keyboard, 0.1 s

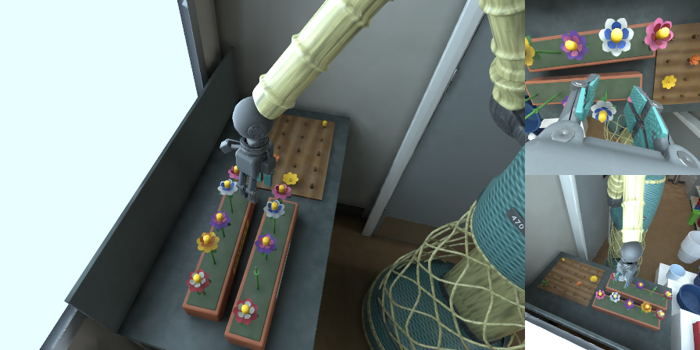R -28 658 498, -2 100 0, 59 1 81, 54. Base. Camera 912, -1 78 63, 100 2 0

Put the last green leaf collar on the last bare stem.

> d2 f5 w24 e2
